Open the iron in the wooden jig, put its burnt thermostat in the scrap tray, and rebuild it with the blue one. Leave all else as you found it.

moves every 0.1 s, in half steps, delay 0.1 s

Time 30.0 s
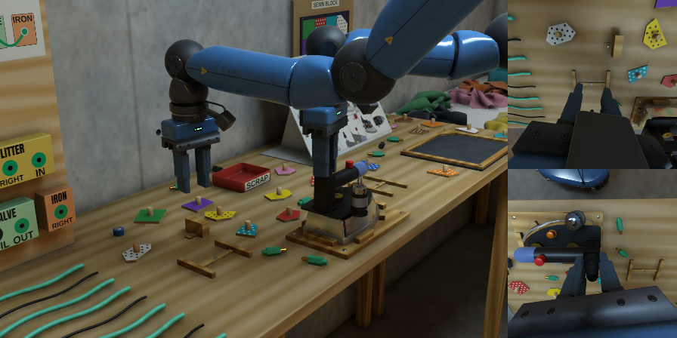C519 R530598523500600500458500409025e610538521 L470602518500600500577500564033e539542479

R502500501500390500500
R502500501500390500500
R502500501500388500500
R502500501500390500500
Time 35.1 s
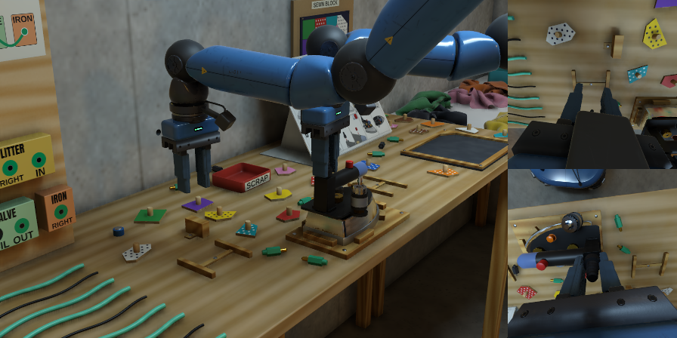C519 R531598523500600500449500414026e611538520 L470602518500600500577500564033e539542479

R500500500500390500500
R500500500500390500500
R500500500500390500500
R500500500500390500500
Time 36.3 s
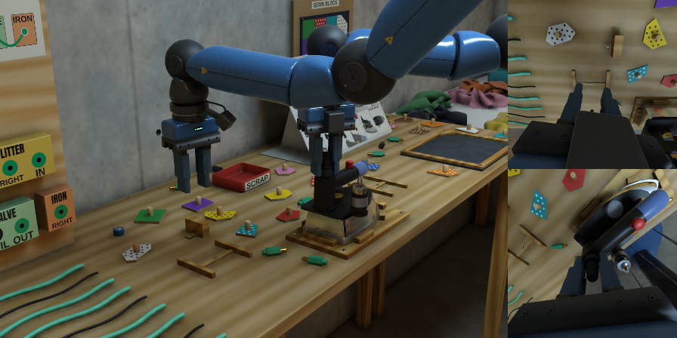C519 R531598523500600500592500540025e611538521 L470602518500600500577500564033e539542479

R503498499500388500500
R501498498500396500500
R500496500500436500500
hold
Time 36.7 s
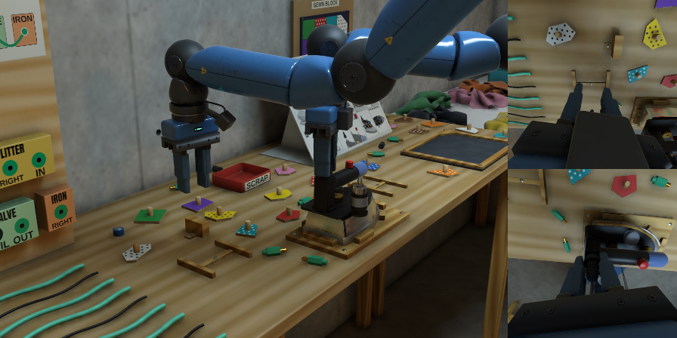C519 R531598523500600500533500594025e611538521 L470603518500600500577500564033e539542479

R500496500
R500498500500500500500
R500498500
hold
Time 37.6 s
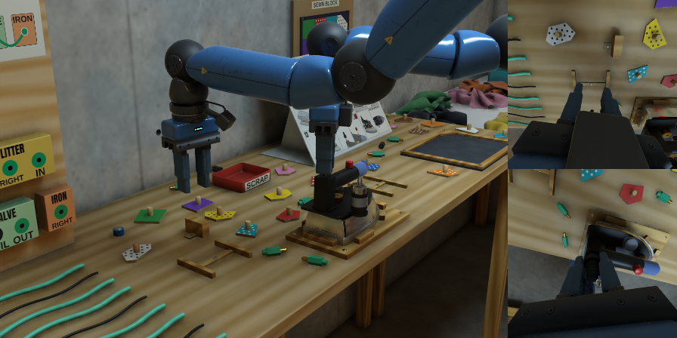C519 R531596523500600500524500597025e611538521 L470602518500600500577500564033e539542479

R513470516500518500500
R527476535500538500500
R539484553500560500500
R551492571499580497500
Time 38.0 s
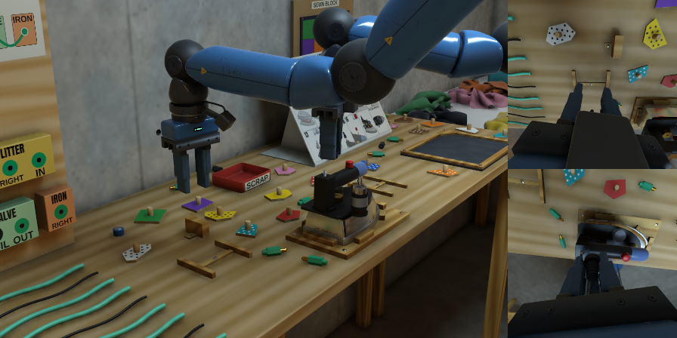C519 R535590529499600500545500589025e613541522 L470603518500600500577500564033e539542479

R559498581499592497500
R561500585500594500500
R561500585501596498500
R562500583501596498500
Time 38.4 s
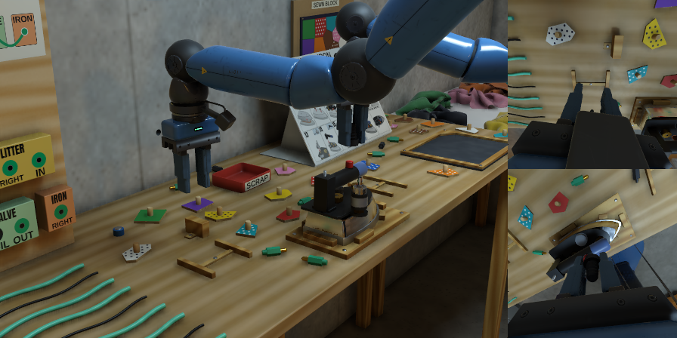C519 R548590547499600499592501540025e623547529 L470602518500600500577500564033e539542479

R561502582501596498500
R559510581501596498500
R559518581501598498500
R557530577500596500500
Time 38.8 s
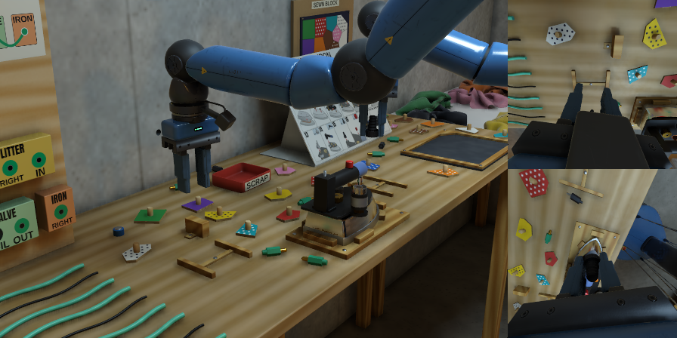C519 R561591565500600500595500468025e632552535 L470602518500600500577500564033e539542479

R555544573500596500500
R553550572501596498500
R553552572501598498500
R550554572502598501500
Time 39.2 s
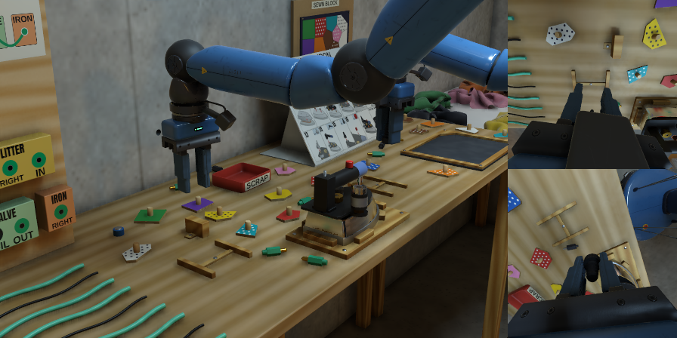C519 R573601581500600499548499412025e639554539 L470602518500600500577500564033e539542479

R551556571502596501500
R551554571501596498500
R551552571501596498500
R549554567500590500500
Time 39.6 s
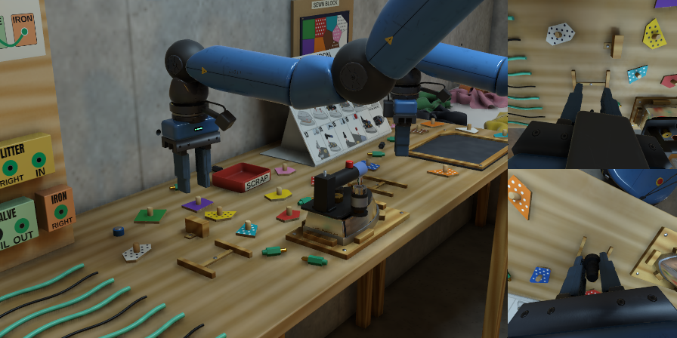C519 R585613597500600499476500403025e644555543 L470602518500600500577500564033e539542479

R545556559500582500500
R533556544503562499500
R523556530503542499500
R512552515502522501500
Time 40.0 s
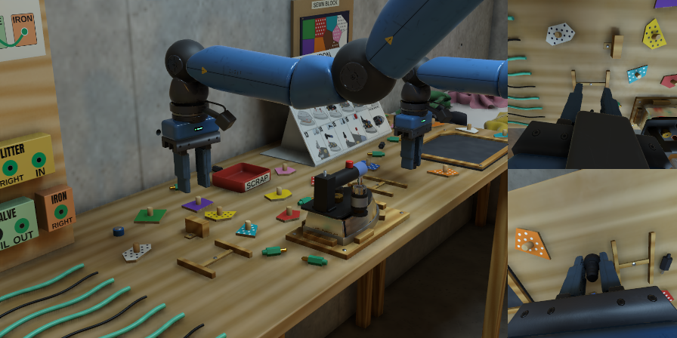C519 R594626608500600500429500430025e646554549 L470602518500600500577500564033e539542479

R504540505500508500500
R500524500
R498512499500500500516
hold
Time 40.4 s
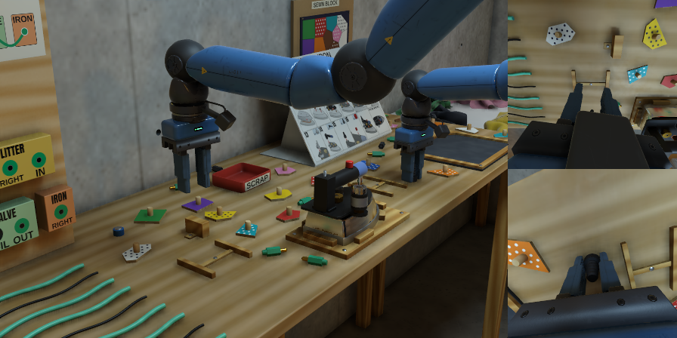C519 R595634610500600500424500435026e645552552 L470602518500600500577500564033e539542479

hold
hold
hold
R500500500
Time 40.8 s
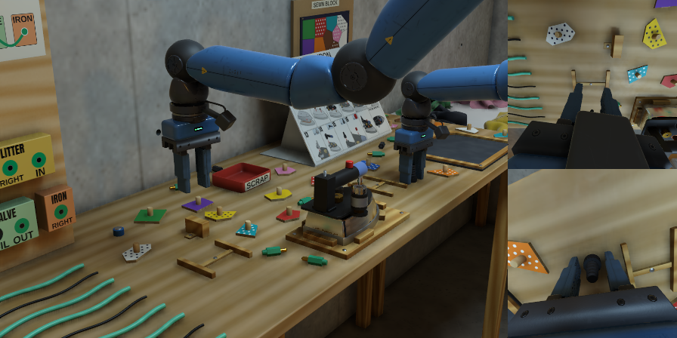C519 R594634610500600500424500435041e644552552 L470602518500600500577500564033e539542479

hold
hold
R500486500
R500472500
R501454498
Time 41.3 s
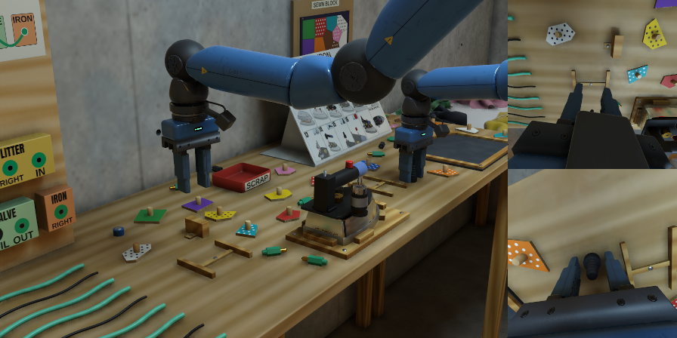C519 R594632610500600500424500435041e645552552 L470602518500600500577500564033e539542479

R499438497
R492432490500504500500
R485436476500510500500
R470450456500520500500
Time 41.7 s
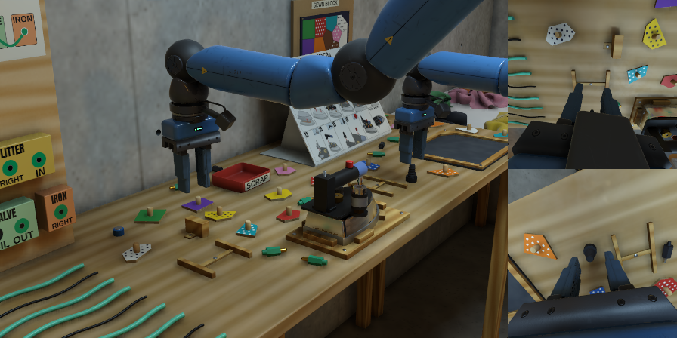C519 R593619608500600500423500436041e647554549 L470602518500600500577500564033e539542479

R455462438500530500513
R445474424500536500500
R440478417498540499500
R438478413498540499500
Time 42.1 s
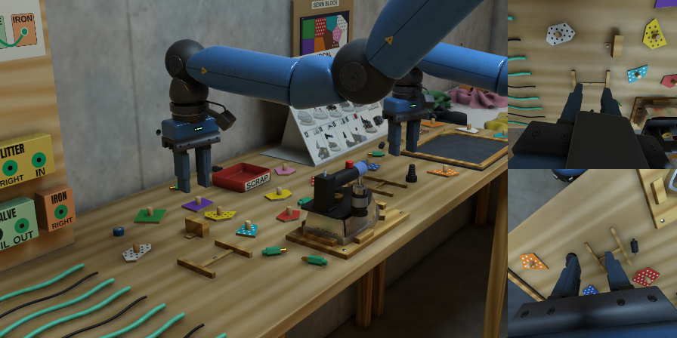C519 R583612594500600500410500456044e645555543 L470602518500600500577500564033e539542479

R437478414500540500500
R439480415499540502500
R439478415499540502500
R439478415500540500500
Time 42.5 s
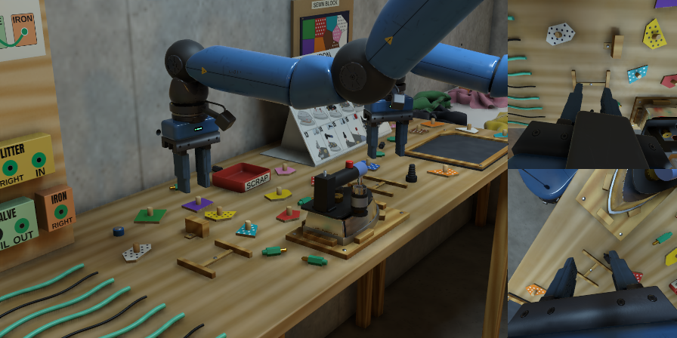C519 R569607575500600500401500485054e640555538 L470602518500600500577500564033e539542479

R439480415500540500500
R439480415499542502500
R440480414499542502500
R438478413500540500500
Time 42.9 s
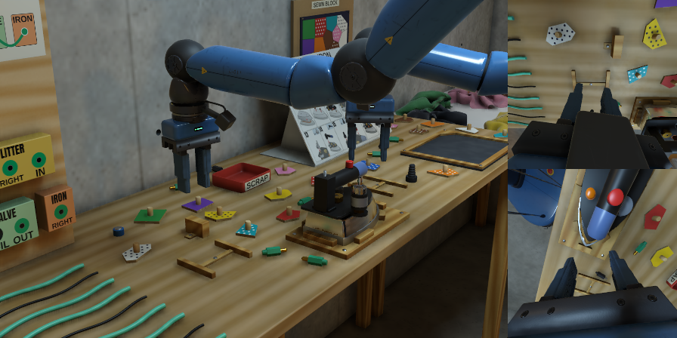C519 R555602556500600500401500516054e632552533 L470602518500600500577500564033e539542479

R439478415500540500500
R439478415499540502500
R440478417499540502500
R444480422499538502500
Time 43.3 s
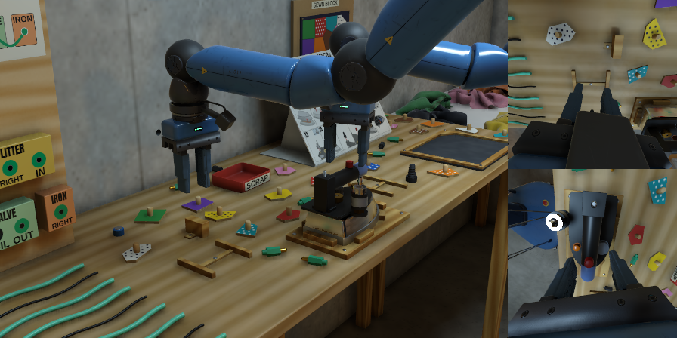C519 R541598537500600500411500545054e622547527 L470602518500600500577500564033e539542479

R450482430499532502500
R464486449500524500500
R477492470500516500500
R490496486
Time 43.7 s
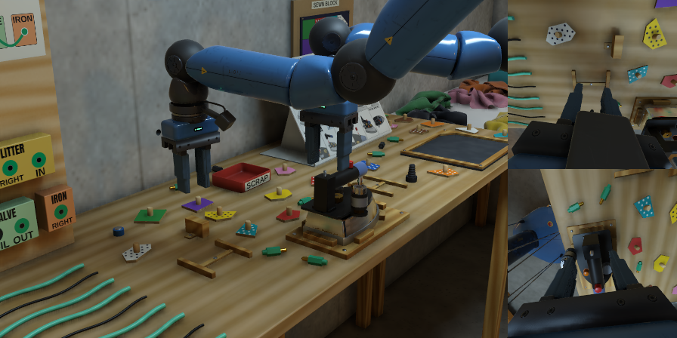C519 R531595524500600501423500564054e612539521 L470603518500600500577500564033e539542479

hold
hold
hold
hold
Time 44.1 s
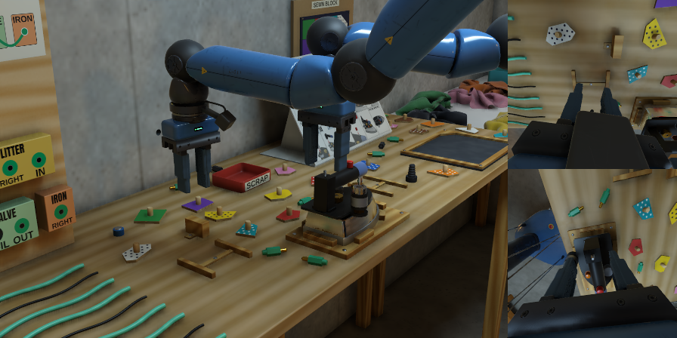C519 R531594523500600500424500565054e611538520 L470602518500600500577500564033e539542479

hold
R500504500500500500489
R500510500
R500520500
R500530500
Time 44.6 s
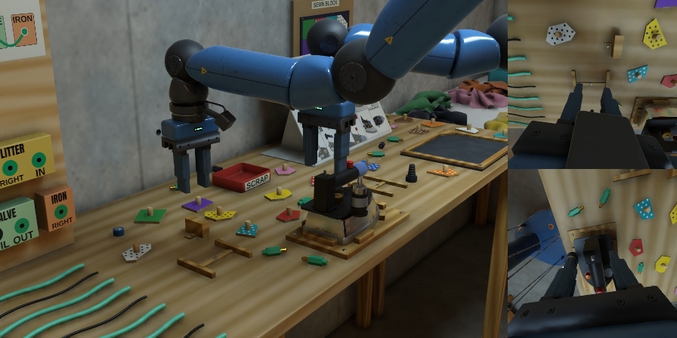C519 R531595523500600500424500565054e611538520 L470602518500600500577500564033e539542479

R500544500
R500554500
R500556500499500502500
R500550500
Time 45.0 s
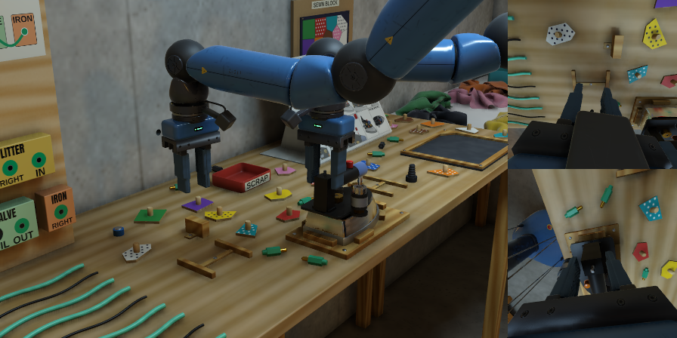C519 R531605523500600500424500565043e610537520 L470602518500600500577500564033e539542479

R500536500
R500522500
R500510500
R500502500
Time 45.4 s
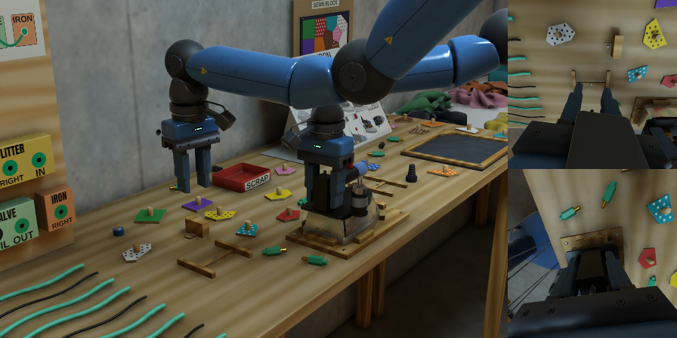C519 R531614523500600500424500565043e608536521 L470602518500600500577500564033e539542479

hold
R501500498500500500460
R501500498500500500460
R500500500500500500460
hold
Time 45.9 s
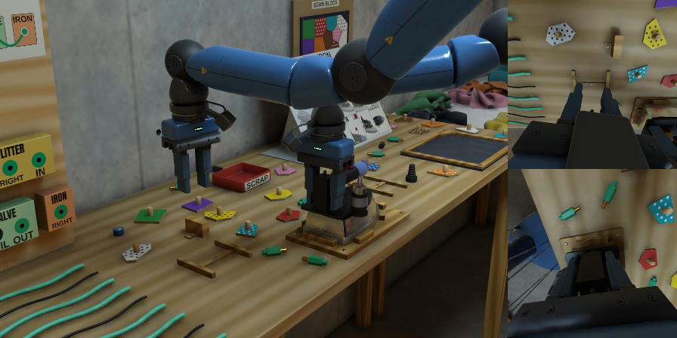C519 R531614523500600500424500565042e608536521 L470602518500600500577500564033e539542479

R500498500500500500465
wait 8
R500496500
hold
hold
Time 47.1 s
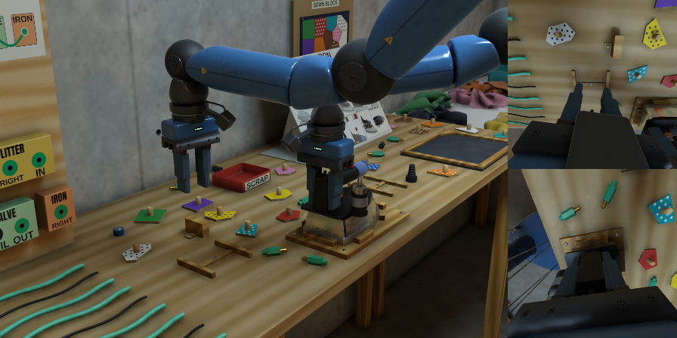C519 R530614523500600500424500565034e608536521 L470602518500600500577500564033e539542479

hold
R500488500
R500472500
R500450500
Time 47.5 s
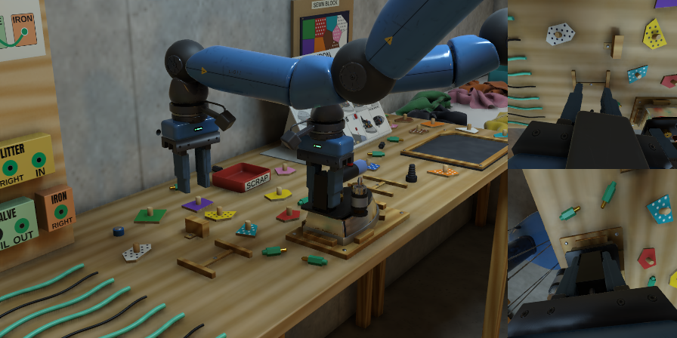C519 R530612523500600500424500565034e609536521 L470603518500600500577500564033e539542479

R500432500
R503422499
R504420501
R517436504
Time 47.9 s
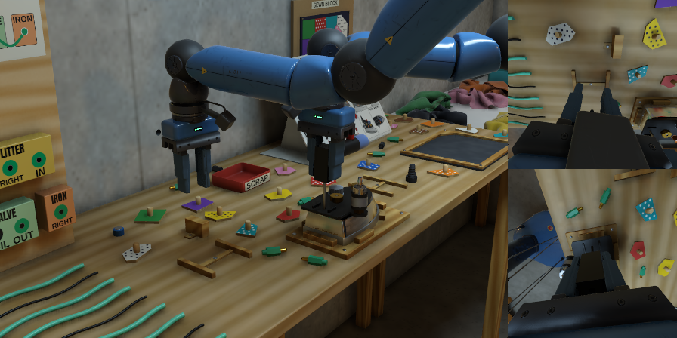C519 R531597523499600500424499565034e611538521 L470602518500600500577500564033e539542479

R532454510498500499500
R558474517496500502500
R579488526495500504500 L503498499500502500500
R590502539495500504500 L512498503500512500500
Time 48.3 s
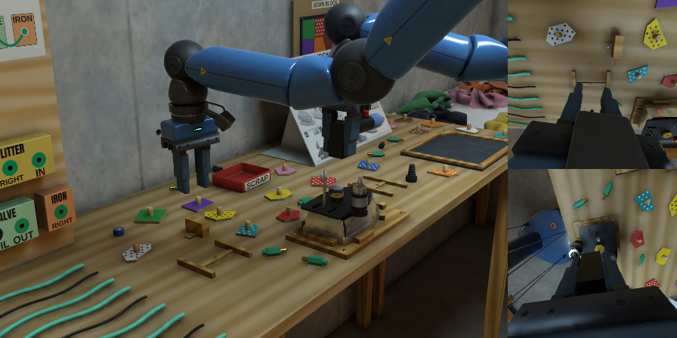C519 R540588526497600498424499565034e617544522 L469603518500600500577500564033e539542479

R591508547493500503500 L523498508500526500500
R587514556493500503500 L541498518500546500500
R582518565495500504500 L556498523500568500500
R579520570495500504500 L570500528500584500500
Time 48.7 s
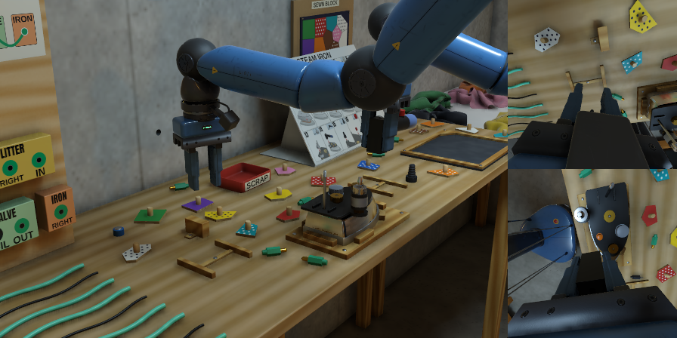C519 R559590537494600493424500565034e635555525 L476602521500600500591500541033e543545479

R576524570494500506500 L578500531500592500500
R568534567495500504500 L581500530500598500500
R557544565495500504500 L581500530500598500500
R544560563495500504500 L580500532501598498500
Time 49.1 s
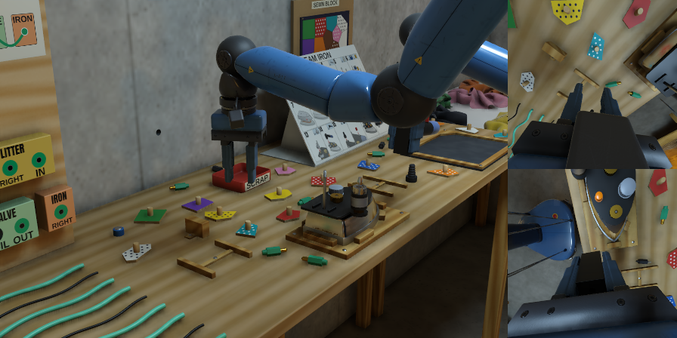C519 R575597552490599488424500565034e650560528 L493602527499600500596501471033e554551478

R532572560495500504500 L580502532501598498500
R524580557497500505500 L580502532501598498500
R521580555497500505500 L580500532498598499500
R517578543498500503500 L581500530498598499500
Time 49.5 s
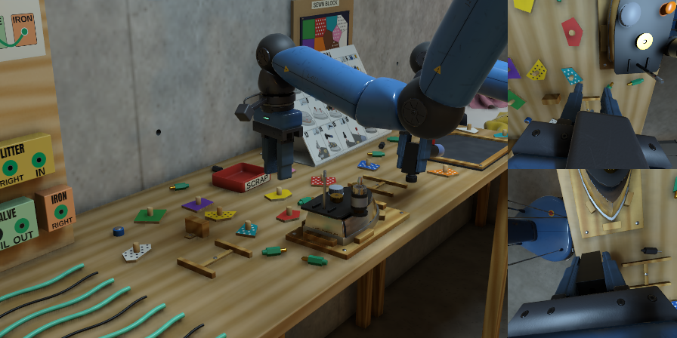C519 R582614565486598483424500565034e656561530 L511602534500600500550500413033e564556477

R512574529498500503500 L580500527501598498500
R506560516 L575500514501598498500
R501544506 L569502498501596498500
R501526498 L557502480501588498500
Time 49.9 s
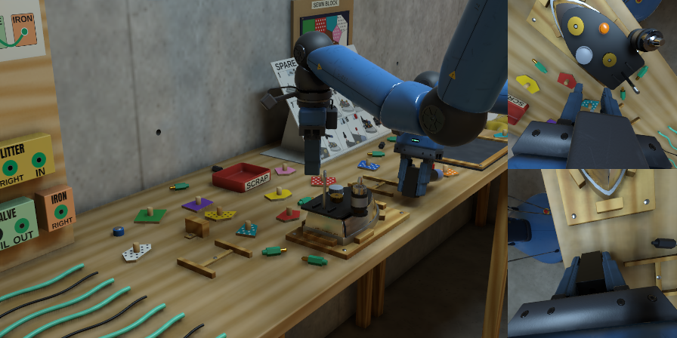C519 R584629571484597481424500565034e656561533 L528602539500600500477500403033e572558475

R499514497503500499512 L544502467501576498500
L530502467500556500500
L517502475500536500500
L508500488
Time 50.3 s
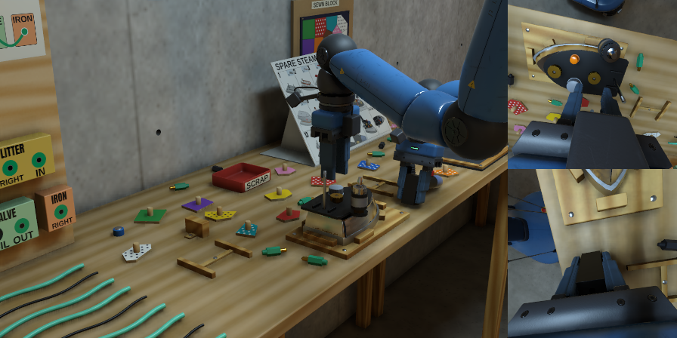C519 R584632571484597482424499564034e656561533 L537603532500600500433500426033e579561468

L501500498498504499500
L499500502
hold
hold
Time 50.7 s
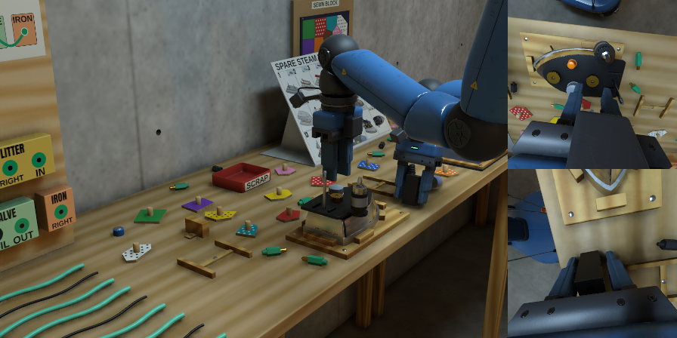C519 R584632571484597482424499565046e656561533 L537603532500600499429500429033e580562467

hold
L501506498
L501514498502500501500
L501526498
L500536500
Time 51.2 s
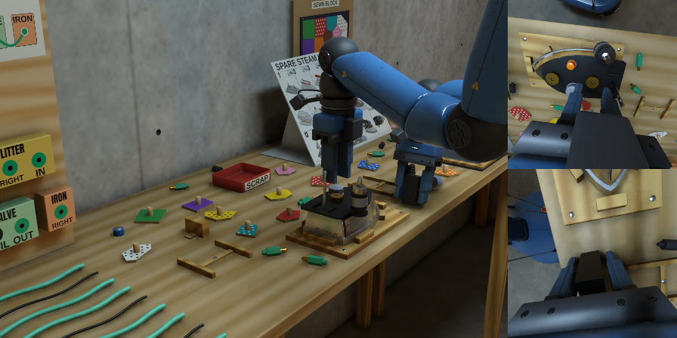C519 R584632571484597482424499565046e656561533 L538605531500600500430500429033e580562466

L500538500
L501536498
L501528498
L500518500
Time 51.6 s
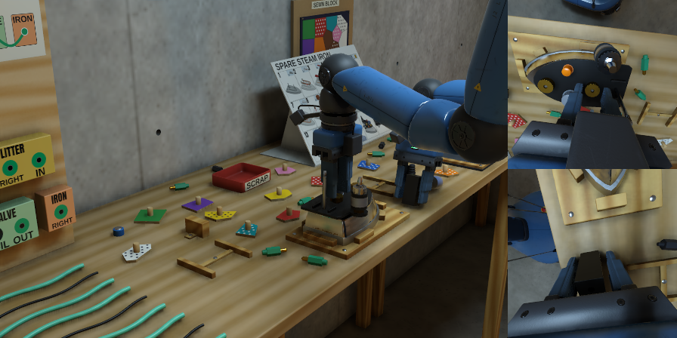C519 R584632571484597482424499565046e656561533 L538613531500600500430500429033e581562465

hold
hold
L500498500500500500481
hold
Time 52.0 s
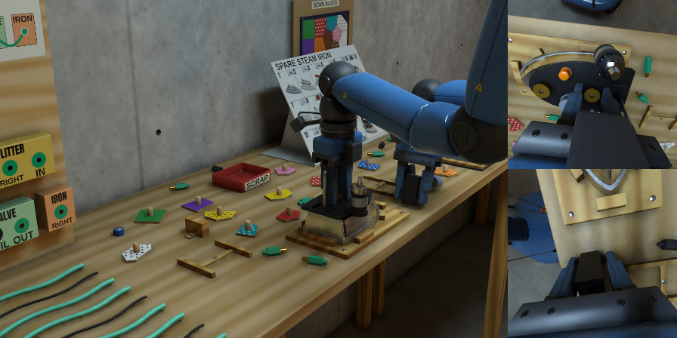C519 R584632571484597482424499565046e656561533 L538615531500600500430500429033e581562465

L500500500
hold
hold
hold
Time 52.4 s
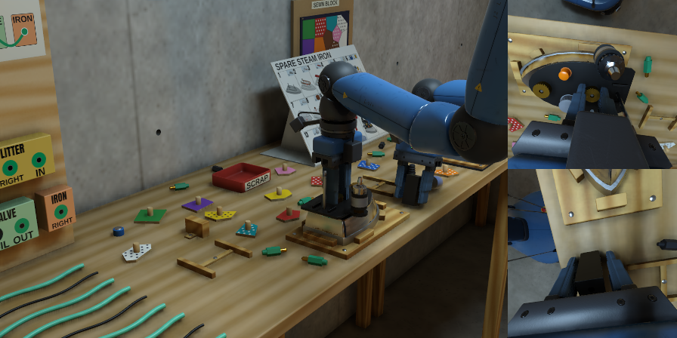C519 R584632571484597482424499565046e656561533 L537615531500600500430500429024e581562465

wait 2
L500500500500454500500
L500500500500406500500
L500500500500390500500
L500500500500390500500
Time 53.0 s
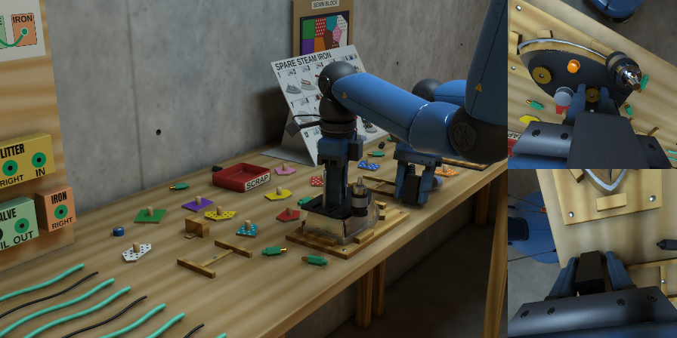C519 R584632571484597482424499565046e656561533 L537615531500600500467500405024e581562465

L500500500500390500500
L500500500500390500500
L500500500500390500500
L500500500500390500500
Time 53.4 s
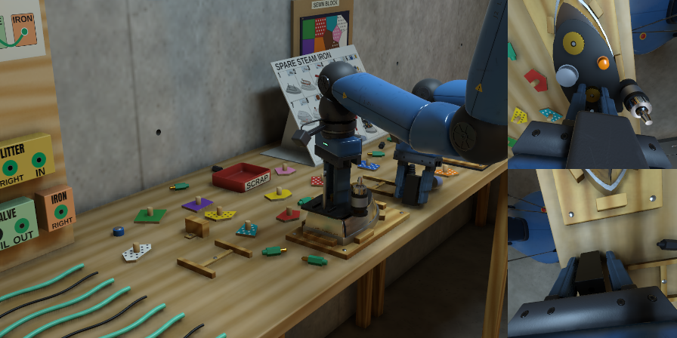C519 R584632571484597482424499565046e656561533 L537615531500600500548500412024e581562465

L499500502500390500500
L499500502500390500500
L499500502499390502500
L499500502498390499500
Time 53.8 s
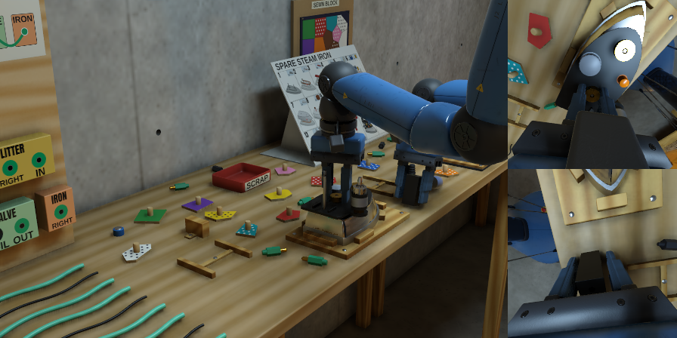C519 R584632571484597482424499565046e656561533 L538615531500600501597500477024e581562464

L499500502500388500500
L499500502500390500500
L499500502500390500500
L499500502500390500500
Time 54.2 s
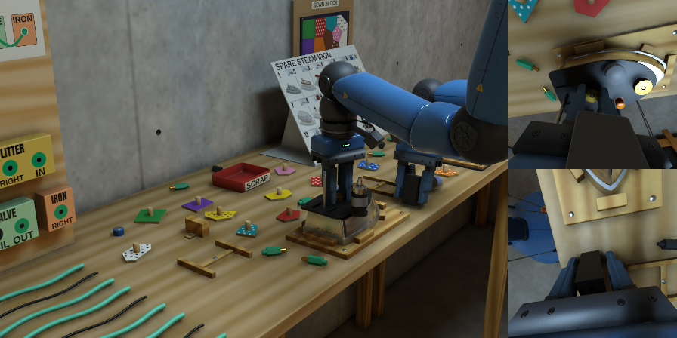C519 R584632571484597482424499565046e656561533 L538615531500600500582500557024e581562465

L499500502500390500500
L497500501499390502500
L497500501499388502500
L497500501500390500500
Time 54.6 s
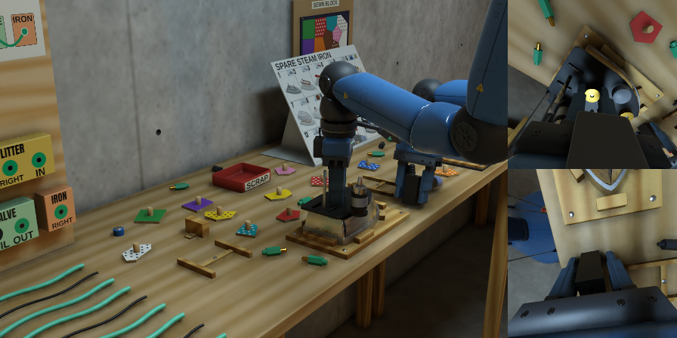C519 R584632571484597482424499565046e656561533 L538615531500600501512499599024e581562464

R500500500 L497500501498390499500
L497500501498390499500
L497500501499390502500
L497500501499390502500
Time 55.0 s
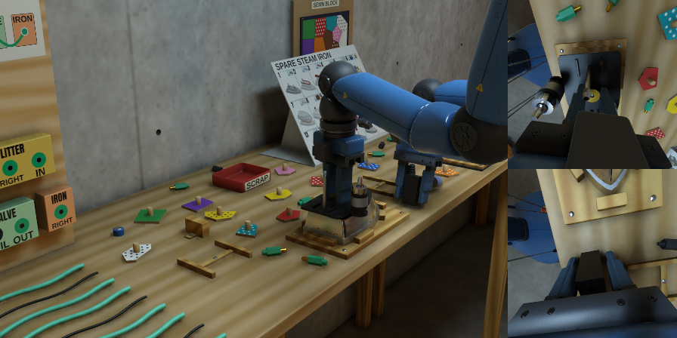C519 R584632571484597482424499565046e656561533 L538615531500600501435500576024e581562465

L498500499500390500500
L498500499500390500500
L498500499498388499500
L498500499498396499510
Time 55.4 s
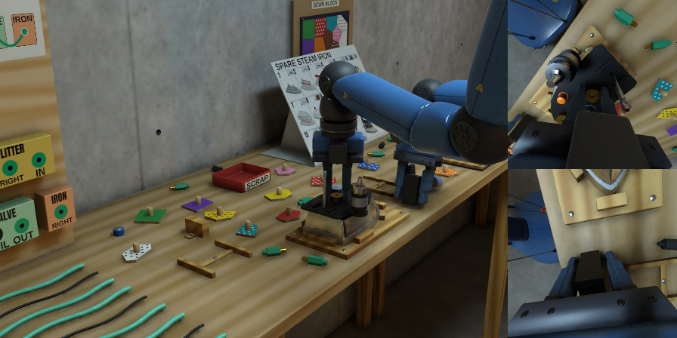C519 R584632571484597482424499565046e656561533 L538615531500600501400500502024e581562465

L498500499500436500507
hold
hold
hold
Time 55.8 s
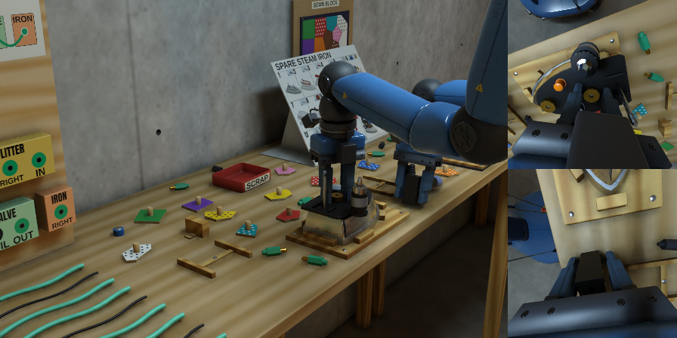C519 R584632571484597482424499565046e656561533 L537615531500600501407500464034e581562465

hold
hold
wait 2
L500498500500546500500
L500498500500592500500
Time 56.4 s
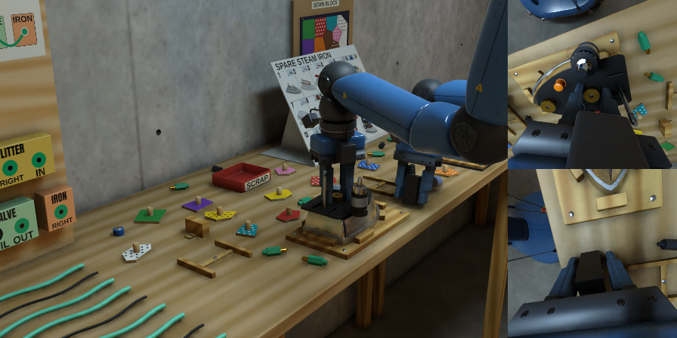C519 R584632571484597482424499565046e656561533 L537615531500600501407500464031e581562465

L502500501500608500500
L502500501500610500500
L500500500500610500500
L501500498500610500500
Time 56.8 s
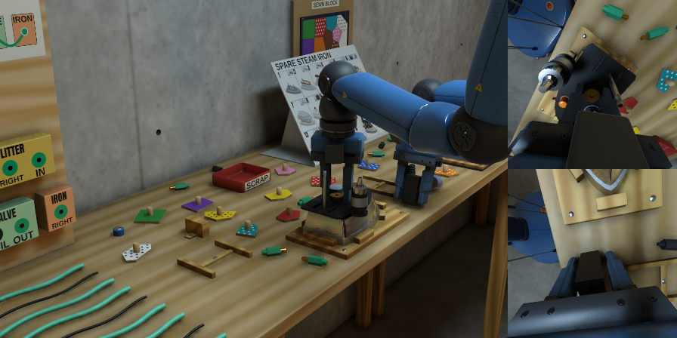C519 R584632571484597482424499565046e656561533 L538615531500600500407500538031e581562465

L501500498500610500500
L500498500500610500500
L500498500500610500500
L500500500500610500500
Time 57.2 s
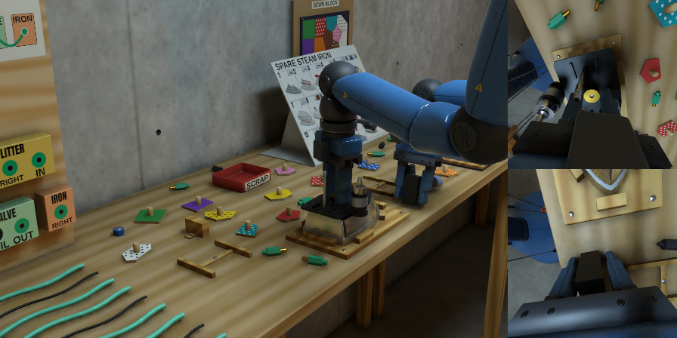C519 R584632571484597482424499565046e656561533 L538615531500600500466500594031e581562465

L500500500500610500500
L500500500500610500500
L500500500500610500500
L501500498498610499500
